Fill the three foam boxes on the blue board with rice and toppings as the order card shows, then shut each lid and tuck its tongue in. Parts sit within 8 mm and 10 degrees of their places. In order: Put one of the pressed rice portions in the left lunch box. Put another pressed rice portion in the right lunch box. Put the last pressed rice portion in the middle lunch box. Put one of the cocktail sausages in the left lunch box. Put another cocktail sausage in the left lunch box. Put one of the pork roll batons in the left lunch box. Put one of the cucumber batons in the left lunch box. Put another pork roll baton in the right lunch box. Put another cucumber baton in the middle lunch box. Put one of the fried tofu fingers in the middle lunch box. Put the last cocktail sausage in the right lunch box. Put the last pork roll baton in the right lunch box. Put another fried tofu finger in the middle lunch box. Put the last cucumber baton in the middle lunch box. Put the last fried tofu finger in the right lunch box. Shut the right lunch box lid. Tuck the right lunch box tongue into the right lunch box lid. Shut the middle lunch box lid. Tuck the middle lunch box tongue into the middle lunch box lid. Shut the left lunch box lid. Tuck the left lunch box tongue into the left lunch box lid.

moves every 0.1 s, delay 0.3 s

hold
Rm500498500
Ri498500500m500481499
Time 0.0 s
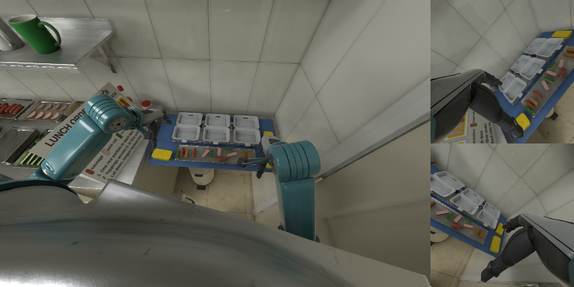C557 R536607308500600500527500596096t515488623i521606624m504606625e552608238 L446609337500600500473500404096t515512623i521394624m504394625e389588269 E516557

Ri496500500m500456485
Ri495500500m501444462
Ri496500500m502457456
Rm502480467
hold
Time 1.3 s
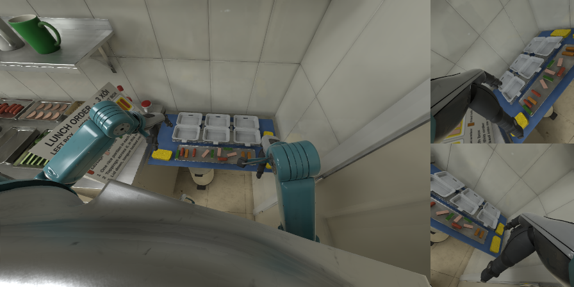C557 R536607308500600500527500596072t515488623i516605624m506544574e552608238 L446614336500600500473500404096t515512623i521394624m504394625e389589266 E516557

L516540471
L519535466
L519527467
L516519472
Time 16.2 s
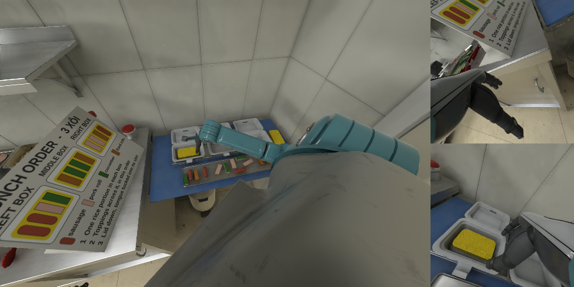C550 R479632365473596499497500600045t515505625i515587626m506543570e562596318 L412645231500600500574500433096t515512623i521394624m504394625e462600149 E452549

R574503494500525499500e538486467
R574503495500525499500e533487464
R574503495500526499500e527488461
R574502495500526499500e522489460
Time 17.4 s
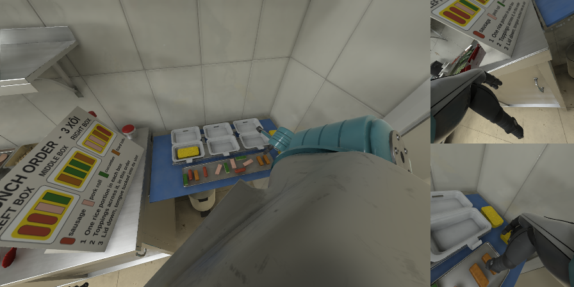C550 R569633360486596522586501551046t515505625i515589625m506544574e597583277 L412645231500600500574500433096t515512623i521394624m504394625e462600149 E452549

R514524499500505499500
R503517500
R500507500
hold
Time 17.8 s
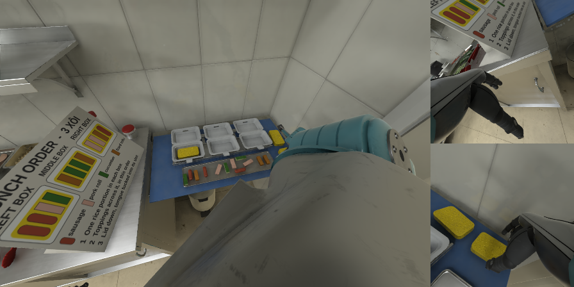C550 R591638358492597525596501527046t515505625i515589625m506544574e597583271 L412645231500600500574500433096t515512623i521394624m504394625e462600149 E452549

hold
hold
R500500501
R500502502
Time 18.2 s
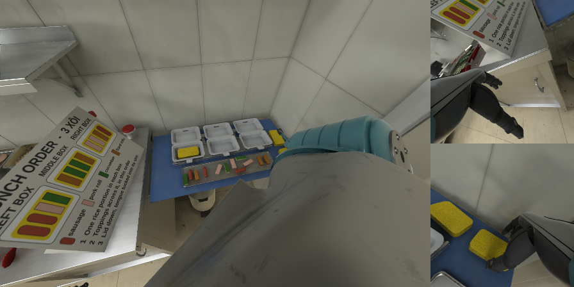C550 R592642358493597525597500526046t515505625i515589625m506544574e595585271 L412645231500600500574500433096t515512623i521394624m504394625e462600149 E452549

R500504503
R500505502e501499503
R500505501
R500505500
R500505500
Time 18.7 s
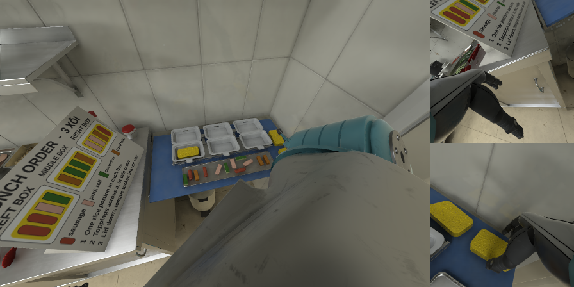C550 R592643359493597525597500526046t515505625i515589625m506544574e595585272 L412645231500600500574500433096t515512623i521394624m504394625e462600149 E452549

R500506500
R500506500i500499500
R500505500t500503500i500496500
R500505500
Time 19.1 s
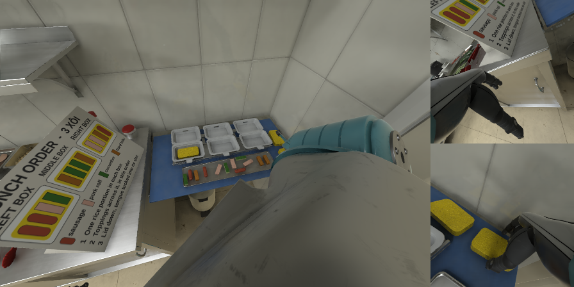C550 R592645359493597525597500526046t515505625i515589625m506544574e595585273 L412645231500600500574500433096t515512623i521394624m504394625e462600149 E452549

Ri500495500
Rt500503500i500495500
hold
Rt500503500i500495500
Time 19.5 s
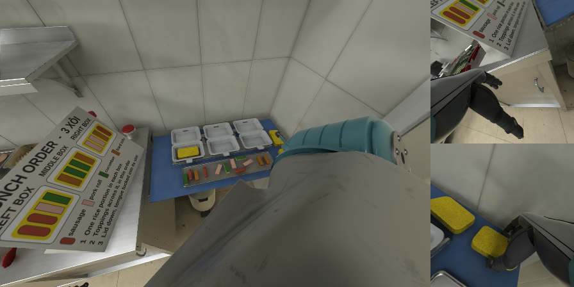C550 R592648359493597525597500526043t515507625i515586625m506544574e594586273 L412645231500600500574500433096t515512623i521394624m504394625e462600149 E452549

Rt500503500i500495500
Ri501500500
Rt501500500i501498500
Rt501504500i501494500m500500499
Rt501507499i501491499m500500497
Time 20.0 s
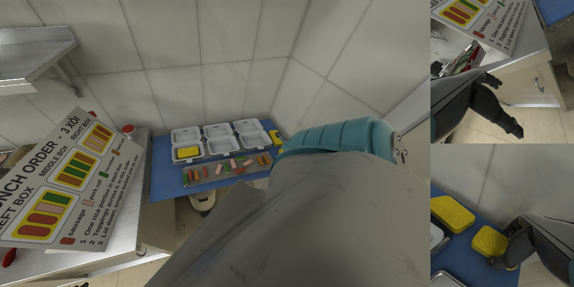C550 R592648359493597525597500526037t515510625i515580626m506544574e594586273 L412645231500600500574500433096t515512623i521394624m504394625e462600149 E452549

hold
R500495500t500509499i501492499m500500497
R500482500i500492499m500500497
R498469501500498500500i500492499m500500497
R494461504500493500500t500508500m500500497e514483501
R487464510500484500500e513484502
R477477518500472500500m500500497e508490503
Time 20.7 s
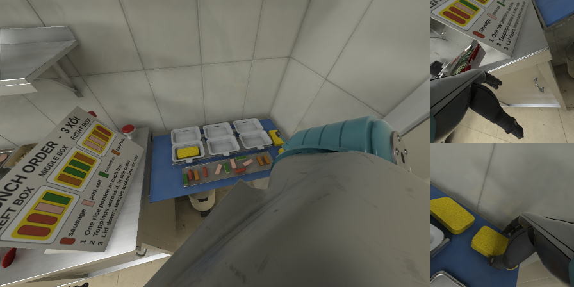C550 R592645359493597525597500526034t515512624i516578625m506544570e595586272 L412645231500600500574500433096t515512623i521394624m504394625e462600149 E452549

R469490524500463500500e502497504
R465497526500459500500e503496509
R464499527500458501500t501508499i501491499m500500497e504494516
R464500527500458501500e505493522
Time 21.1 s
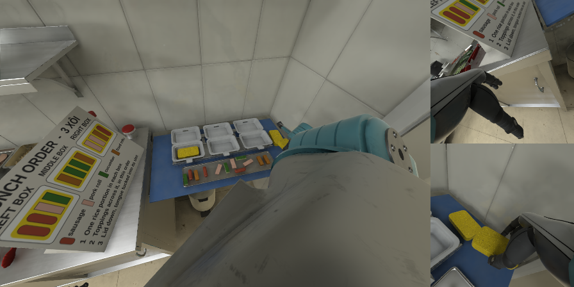C550 R586632363488597523588500547032t515513624i515577625m506544567e599580273 L412645231500600500574500433096t515512623i521394624m504394625e462600149 E452549

R464499528501459501500e507488530
R464500528501459501500e506486537
R465502527500459501500e505481544
R467506525500462501500e499485545
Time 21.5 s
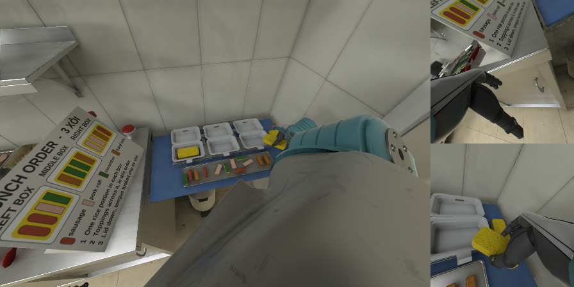C550 R571631373478597511547501588031t515514624i515575625m506544563e600578279 L412645231500600500574500433096t515512623i521394624m504394625e462600149 E452549

R474512520501471500500e494491539
R486520512501484500500e492501523
R496524504e492507510
R500522500500499501500e494508503
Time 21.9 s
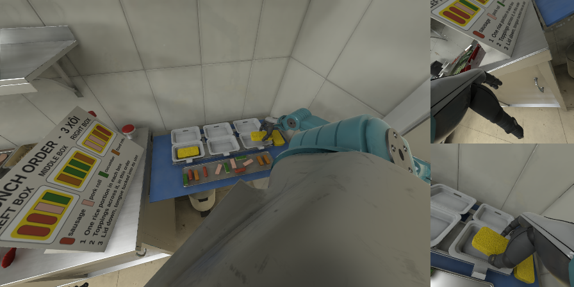C550 R557632383474597497492501600030t515514624i515575625m506544563e602571296 L412645231500600500574500433096t515512623i521394624m504394625e462600149 E452549

R500517500
R500515500
R500512500
R500507500
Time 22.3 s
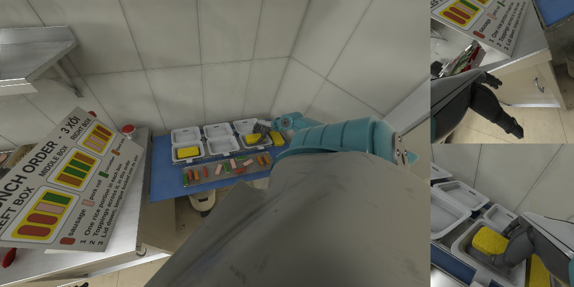C550 R553641387475597494477500597030t515514624i515574625m506544563e599573303 L412645231500600500574500433096t515512623i521394624m504394625e462600149 E452549

hold
R500500500
hold
hold
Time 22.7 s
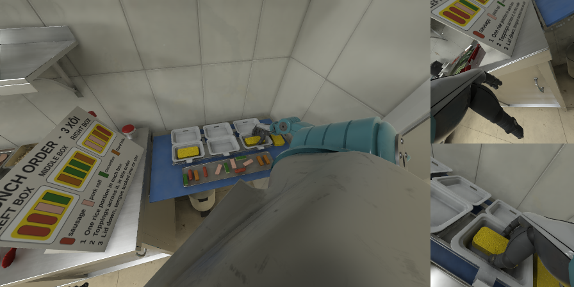C550 R553646386475597494477500597030t515515624i515574625m506544563e597575304 L412645231500600500574500433096t515512623i521394624m504394625e462600149 E452549

R500498500t500504500i500496500m500501500
R500495500t500501500i500499500m500501500
R500488500t500499500i500501500m500499500
R500481500t500498500i500501500m500499500
R501473500500501500500t500498500i500502500
R504469500500505500500t501500500m500500501
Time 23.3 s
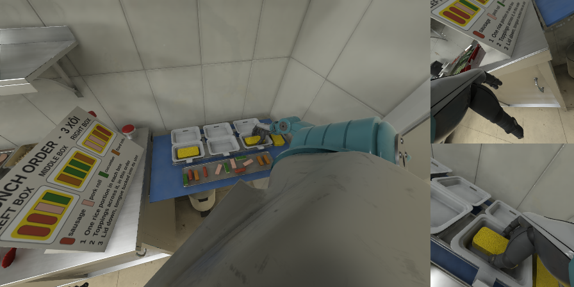C550 R553645387475597494477500597031t515514624i515575625m506545563e598575303 L412645231500600500574500433096t515512623i521394624m504394625e462600149 E452549

R514476501500519500500t500495500i500508500m500500506
R524487502500534500500t500491500i500512500m500500508
R530495504500544500500t499493500m500500508
R532500505500547500500t500496500m500500506
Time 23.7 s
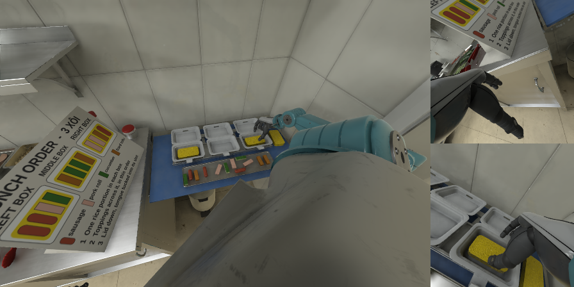C550 R554634387474597496483500599033t515512624i515577625m506544563e600572302 L412645231500600500574500433096t515512623i521394624m504394625e462600149 E452549

R532503505500548500500
R532503505500548499500m500500502
R532503505500549499500e471525514
R531504505500548499500e472518522
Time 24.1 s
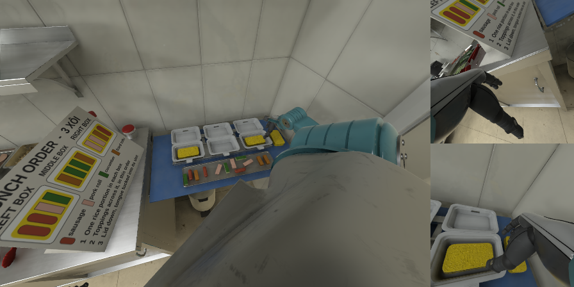C550 R567632389476596511543500590046t515505624i515588625m506543573e596582293 L412645231500600500574500433096t515512623i521394624m504394625e462600149 E452549

R529508505500546499500e472514527
R525513505499541500500
R516521503499526500500
R507524502499512499500
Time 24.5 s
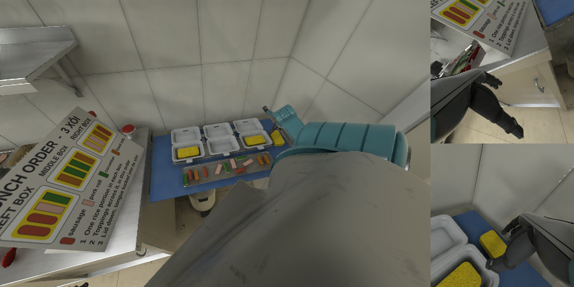C550 R581633391489596524591500543046t515505624i515589625m506543574e584593297 L412645231500600500574500433096t515512623i521394624m504394625e462600149 E452549

R502518500
R500507500
R499502500
hold
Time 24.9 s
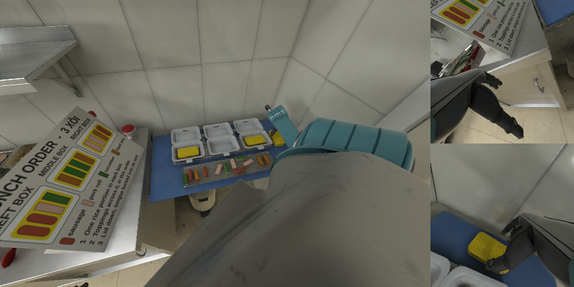C550 R587641393497597526599500511046t515505624i515589625m506543574e576597304 L412645231500600500574500433096t515512623i521394624m504394625e462600149 E452549

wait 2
R500501501
R500503502
R499504503
R499505503
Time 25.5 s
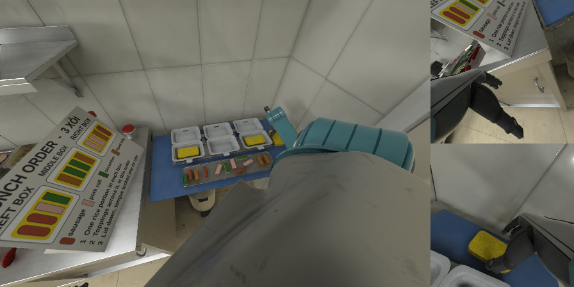C550 R587642393497597526599500511046t515505624i515589625m506543574e575597305 L412645231500600500574500433096t515512623i521394624m504394625e462600149 E452549

R500505501
R501505500
R500506500
R500506500
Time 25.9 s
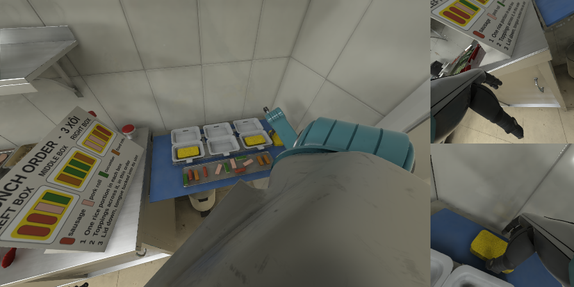C550 R587644394497597525599500511046t515505624i515589625m506543574e574597306 L412645231500600500574500433096t515512623i521394624m504394625e462600149 E452549

R500506500t500503500i500497500
R500505500t500505500i500495500
R500505500
Rt500499500i500495500
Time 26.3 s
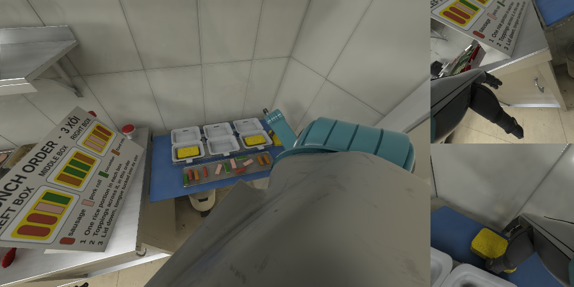C550 R587646394497597526599500511046t515505624i515589625m506543574e573597306 L412645231500600500574500433096t515512623i521394624m504394625e462600149 E452549

Rt500499500i500495500
Ri500495500
Ri500495500
Ri500495500
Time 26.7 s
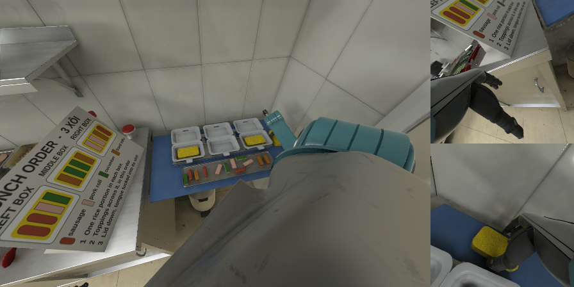C550 R587648394497597526599500511041t515507624i515583625m506543574e573598306 L412645231500600500574500433096t515512623i521394624m504394625e462600149 E452549

Ri500495500
Rt500503500i500497500
Rt500508500i501494499m500500498
Rt500510500i501494499m500500497
Rt500510500i501492499m500500497
